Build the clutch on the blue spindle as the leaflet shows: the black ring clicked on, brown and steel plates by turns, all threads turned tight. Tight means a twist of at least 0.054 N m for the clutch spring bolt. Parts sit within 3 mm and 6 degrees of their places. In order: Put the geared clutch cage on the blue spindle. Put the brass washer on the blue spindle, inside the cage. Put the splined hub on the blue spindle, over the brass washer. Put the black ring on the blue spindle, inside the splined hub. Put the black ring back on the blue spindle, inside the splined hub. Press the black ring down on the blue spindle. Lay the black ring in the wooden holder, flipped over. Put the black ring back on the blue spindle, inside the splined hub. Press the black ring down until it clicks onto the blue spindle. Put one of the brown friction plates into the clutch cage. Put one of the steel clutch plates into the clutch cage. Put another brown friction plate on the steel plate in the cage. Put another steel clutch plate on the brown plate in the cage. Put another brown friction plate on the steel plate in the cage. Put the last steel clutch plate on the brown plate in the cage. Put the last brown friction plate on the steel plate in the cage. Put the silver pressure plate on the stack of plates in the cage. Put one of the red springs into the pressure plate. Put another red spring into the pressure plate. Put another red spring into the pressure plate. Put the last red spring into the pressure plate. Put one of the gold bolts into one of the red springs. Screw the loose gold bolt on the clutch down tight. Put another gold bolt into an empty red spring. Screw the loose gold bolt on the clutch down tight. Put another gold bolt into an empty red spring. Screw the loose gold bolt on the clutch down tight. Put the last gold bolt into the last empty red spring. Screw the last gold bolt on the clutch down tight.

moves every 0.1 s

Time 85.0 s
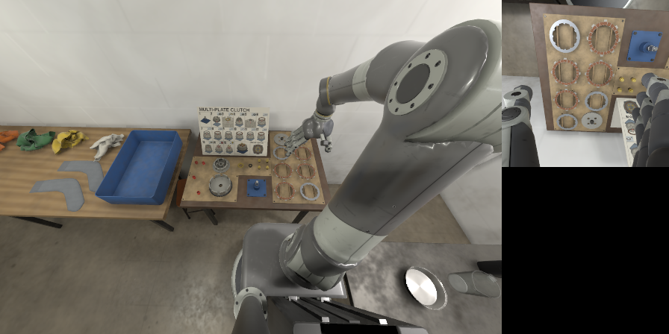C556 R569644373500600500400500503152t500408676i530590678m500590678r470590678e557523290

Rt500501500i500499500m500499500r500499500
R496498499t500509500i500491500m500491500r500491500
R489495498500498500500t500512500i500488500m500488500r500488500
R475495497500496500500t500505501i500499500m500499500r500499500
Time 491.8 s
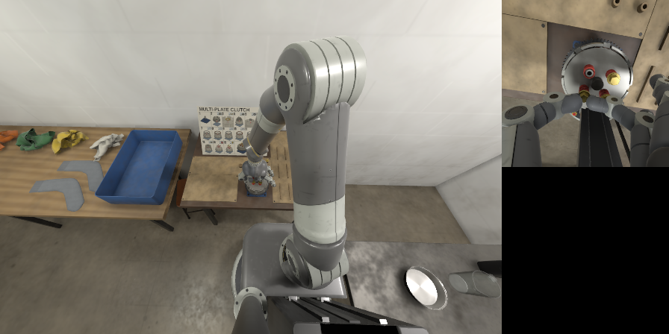C556 R509689355499600500600501497004t500484658i530600674m500511660r470600674e527533312

R500500499500553499500
R500500499500550500500e487500495
R500500499500546500500
R500500500500538500500
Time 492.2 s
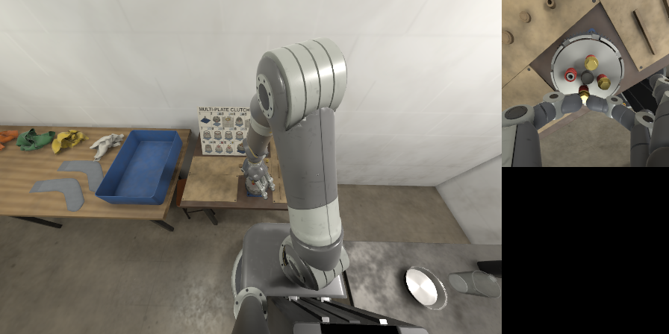C556 R508689355500600500569500428004t500484659i530600674m500511660r470600674e520533309

R500500500500528500500
R500500500500515500500
hold
hold
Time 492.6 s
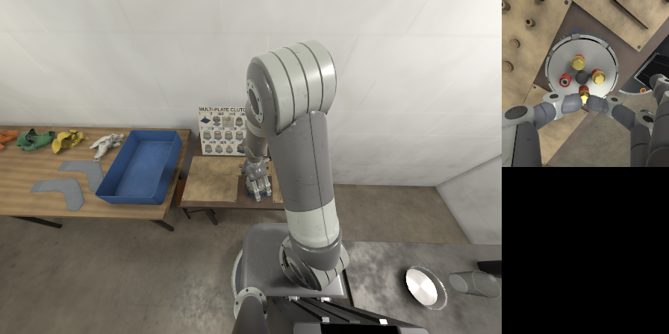C556 R509689355500600500548500412004t500484658i530600674m500511660r470600674e517533308

R501499500t500503498m500496498
R501499500500499500500t500501499m500498499
R501498500500493500500t500499500m500501500
R500497500500484500500t500498500m500502500
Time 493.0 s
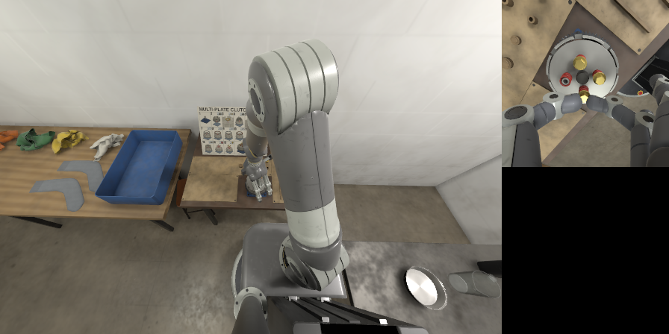C556 R509688355500600500555500416005t500483658i530600674m500512660r470600674e518533308

R500498500500472500500t500496500m500504500
R501499500500461500500i500507496m500505500r500507496
R501499501500452500500t500498500i500515491r500516490
R501499501500447500500i500516490r500516490e519500507
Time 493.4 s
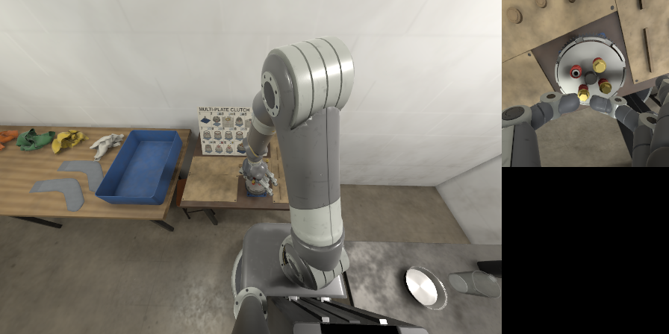C556 R509688355500600500594500466013t500480658i530609669m500516660r470610668e523532309

R500500501500445500500i500515489r500515489
R500500501500445500500t500501500i500511491r500510492
R499500500500446500500i500508493r500508494
R499500500500446500500i500505496
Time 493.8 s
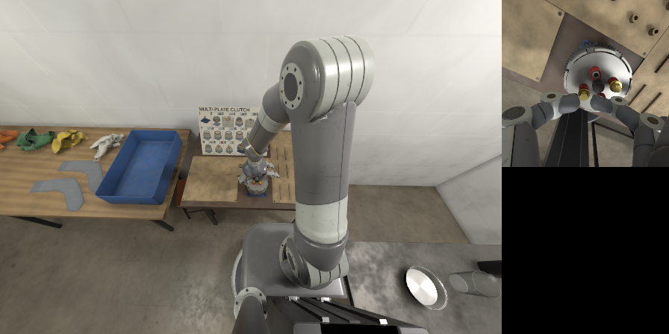C556 R509688356500600501588500548013t500481658i530623658m500517661r470623658e530532312

R500500501500445500500
R500500501500445500500r500501499
R499500500499446500500
R499500500499446500500e519503508
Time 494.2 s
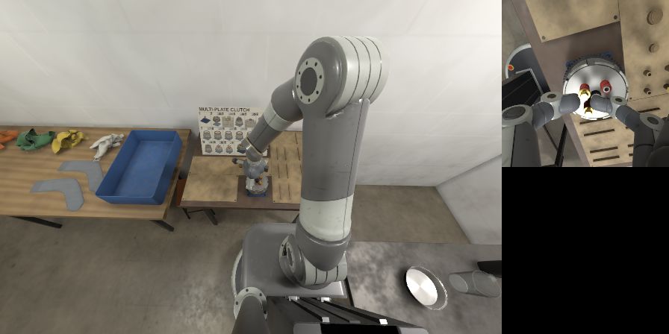C556 R508688356500600500522500598013t500481658i530624657m500517661r470625657e537533315

R500500500500446500500
R500500500500445500500
R499500499500445500500
R499500500500446500500
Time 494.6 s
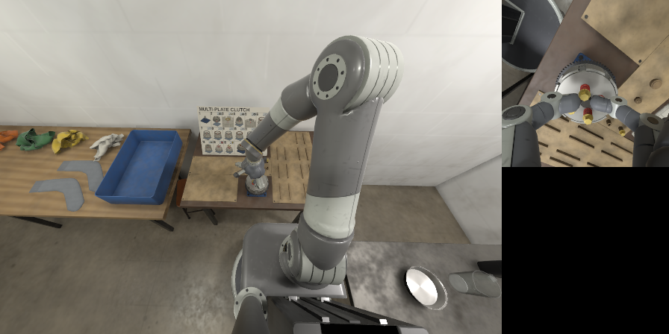C556 R508688356500600500441500581013t500481658i530624657m500517661r470625657e544535318

R500500500500446500500
R500500499500445500500e520506508
R500500499500445500500
R500500499500446500500
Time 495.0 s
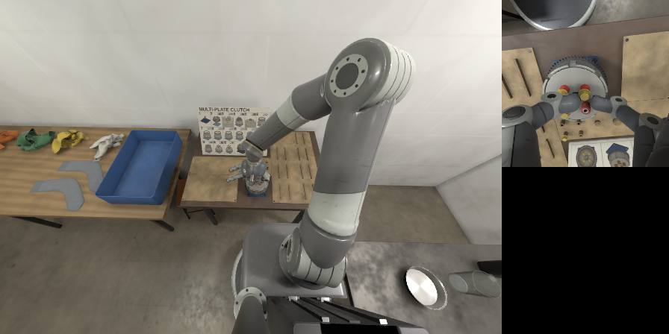C556 R508688356500600501400500508013t500481658i530624657m500517661r470625657e552537321

R500500499500447500500
R500500499500448499500
R501501499500450499500
R501502499500454500500
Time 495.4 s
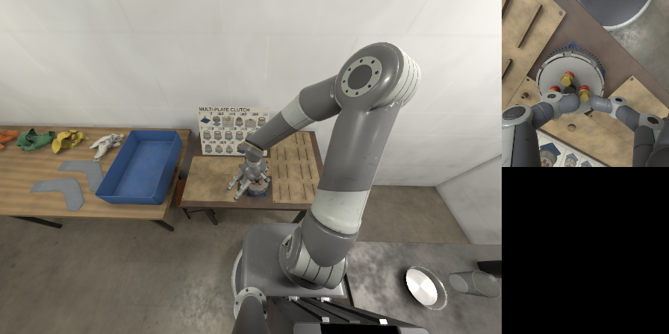C556 R508688355500600500424501435013t500481658i530624657m500517661r470625657e559540323

R500502500500463500500
R500502500500472500500
R500501500500484500500
hold
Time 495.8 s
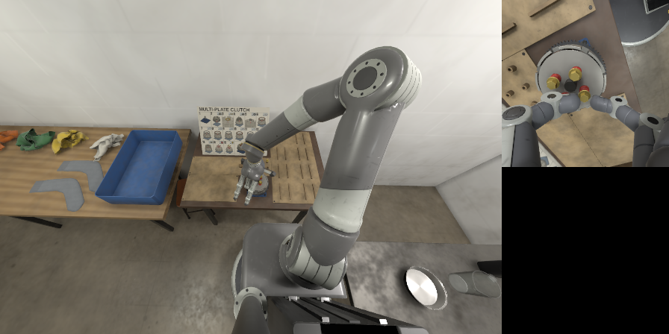C556 R508689355500600500452500412013t500481658i530624657m500517661r470625657e562542325

hold
hold
Rt500505500m500494500
hold
Rt500505499
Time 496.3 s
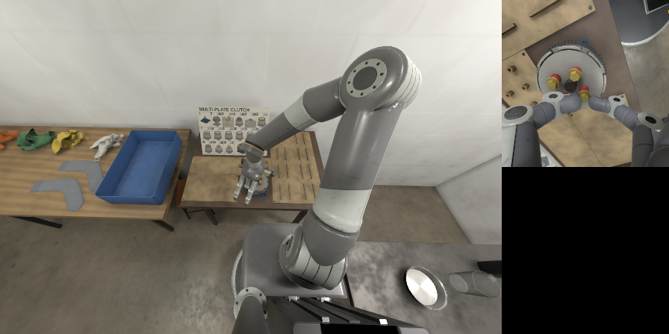C556 R508689355500600500451500413006t500484659i530624657m500513661r470625657e562542325

Rt500500499m500494499
Rt500501499m500498499
Rt500503498i500495504m500495497r500495504
R500501500500504500500i500493506r500493506
R500501500500514500500t500504498i500492506m500494497r500493506e499501501
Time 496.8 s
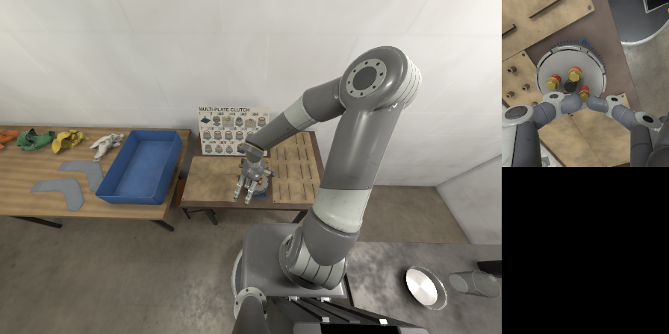C556 R508689355500600500449500414005t500484658i530621660m500511661r470621660e562542325

R499500500500526500500i500492506r500492506
R499500500499537500500i500492506r500492506
R499500501500545500500i500492505r500492506
R500500501500551500500i500492505r500492505
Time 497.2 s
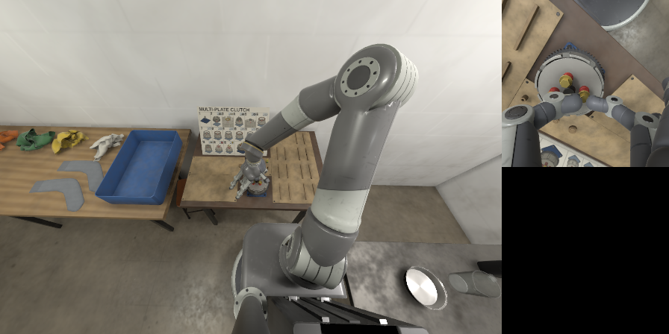C556 R508689355500600500412500452004t500484659i530611667m500511661r470612667e558540324

R500501501500553500500i500492505r500492505
R500501501500554500500i500493504
R500500501500554500500i500494504r500494503
R501500501500554500500
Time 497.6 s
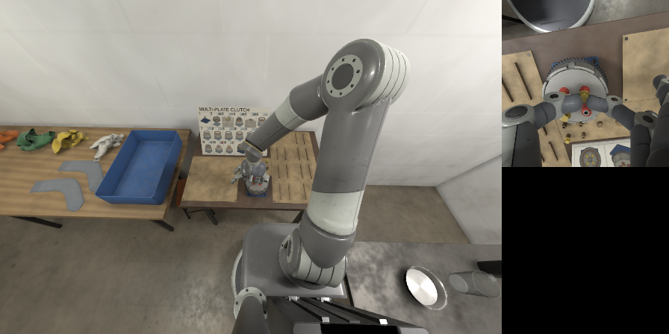C556 R508689355500600500406500533004t500484659i530602672m500511661r470604672e550537321

R501500501500554500500
R501500501500554500500
R501500501500554500500e487496495
R502500500500554500500
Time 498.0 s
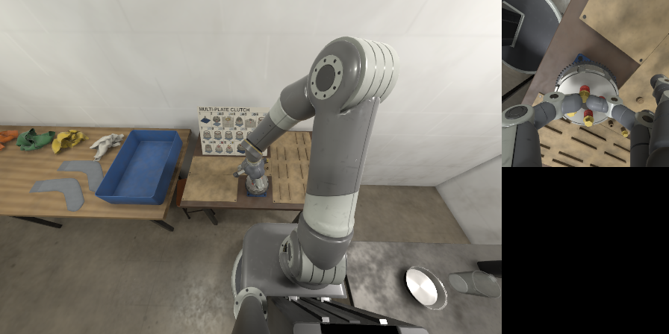C556 R508689356500600500462500592004t500484659i530601674m500511661r470601673e543535319

R502500500500554500500
R502500500500554500500
R501500500500554500500
R501500499500554500500
